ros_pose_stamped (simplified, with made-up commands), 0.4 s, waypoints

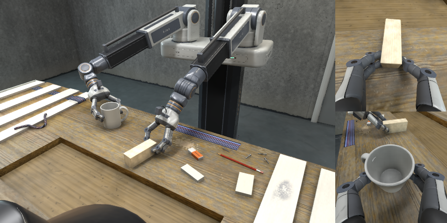R 696 -211 54, 33 76 -56, 92 -40 0, 68, tips 0 -45 145, 12 40 147, -12 41 146. L 782 43 25, 71 -22 -67, -27 -96 3, 32, tips 0 24 145, 12 -25 147, -12 -25 147. Camera 1368 447 534, -77 -44 -46, -48 88 -3
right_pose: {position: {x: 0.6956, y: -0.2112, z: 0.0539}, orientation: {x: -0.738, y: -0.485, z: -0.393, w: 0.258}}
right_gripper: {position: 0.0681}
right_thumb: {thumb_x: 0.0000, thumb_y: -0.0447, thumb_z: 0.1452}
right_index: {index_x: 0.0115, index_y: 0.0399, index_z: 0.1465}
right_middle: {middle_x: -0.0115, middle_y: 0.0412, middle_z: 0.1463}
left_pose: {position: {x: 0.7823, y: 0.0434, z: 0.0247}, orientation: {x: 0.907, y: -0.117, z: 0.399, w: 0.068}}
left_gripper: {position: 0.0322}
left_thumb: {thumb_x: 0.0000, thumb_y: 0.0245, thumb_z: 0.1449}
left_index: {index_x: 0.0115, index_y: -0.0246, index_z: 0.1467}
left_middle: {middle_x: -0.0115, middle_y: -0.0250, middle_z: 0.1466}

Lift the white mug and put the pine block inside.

right_pose: {position: {x: 0.6958, y: -0.2111, z: 0.0722}, orientation: {x: -0.738, y: -0.485, z: -0.393, w: 0.258}}
right_gripper: {position: 0.0531}
right_thumb: {thumb_x: 0.0000, thumb_y: -0.0059, thumb_z: 0.1342}
right_index: {index_x: 0.0115, index_y: 0.0079, index_z: 0.1385}
right_middle: {middle_x: -0.0115, middle_y: 0.0092, middle_z: 0.1393}
left_pose: {position: {x: 0.7807, y: 0.0402, z: 0.0472}, orientation: {x: 0.916, y: -0.098, z: 0.381, w: 0.079}}
left_gripper: {position: 0.0176}
left_thumb: {thumb_x: 0.0000, thumb_y: -0.0103, thumb_z: 0.1271}
left_index: {index_x: 0.0115, index_y: 0.0030, index_z: 0.1354}
left_middle: {middle_x: -0.0115, middle_y: 0.0040, middle_z: 0.1356}
